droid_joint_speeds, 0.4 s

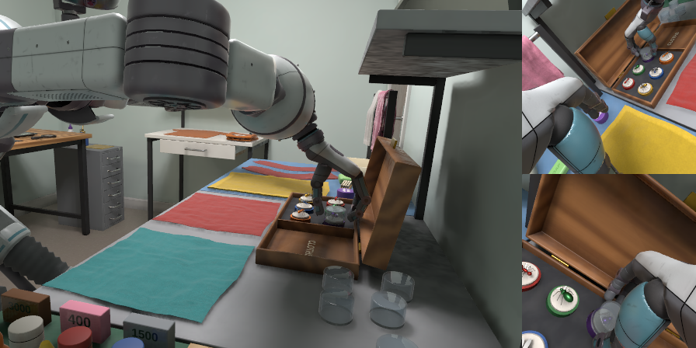R joints 131 29 -102 104 55 -78 91, 804 -4 835, 0 0 -100, 99 -17 0, 54, tips 21 20 153, 30 96 155, 5 95 155. L joints 103 77 -52 112 95 -69 -6, 679 376 966, 0 0 -100, -77 64 0, 119, tips 22 14 152, 30 -130 154, 6 -130 154. Torso joints 292. Camera 648 -844 1096, -3 98 -22, 100 5 6

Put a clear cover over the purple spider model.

[0.05, 0.01, 0.06, 0.00, 0.07, -0.05, -0.06, 0.54, 0.000, 0.000, 0.000, 0.000, 0.000, 0.000, 0.000, 0.000, 0.000, 0.00, 0.00, 0.00, 0.00, 0.00, 0.00, 0.00, 0.00, 0.000, 0.000, 0.000, 0.000, 0.000, 0.000, 0.000, 0.000, 0.000, 0.000]
